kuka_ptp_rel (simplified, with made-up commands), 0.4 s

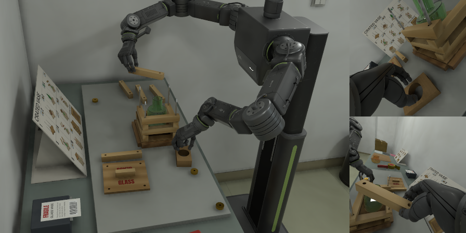R joints 90 56 -97 88 133 -51 -31, 536 -178 1099, -25 34 -91, 62 78 13, 17, tips 13 23 105, 20 52 106, 5 52 106, -9 36 47, -18 35 43. L joints 72 53 -114 130 15 -65 91, 400 144 914, 0 0 -100, -98 19 0, 31, tips 13 -18 104, 20 -61 105, 6 -61 105, -9 -34 55, -18 -33 50. Torso joints 825. Base. Camera 770 1274 1788, -24 -82 -53, -97 25 5

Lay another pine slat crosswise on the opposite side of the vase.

R: PTP_REL {A1 -0.96, A2 -3.79, A3 1.58, A4 -3.33, A5 1.55, A6 -5.24, A7 -5.31}
R: GRIP(2.2)
L: PTP_REL {A1 0.01, A2 0.01, A3 0.00, A4 -0.04, A5 0.02, A6 0.05, A7 -0.02}
L: GRIP(60.8)
L: SET_thumb({thumb_x -0.1, thumb_y 17.1, thumb_z 0.0})
L: SET_index({index_x 0.0, index_y -17.1, index_z 0.1})
L: SET_middle({middle_x 0.0, middle_y -17.3, middle_z 0.1})
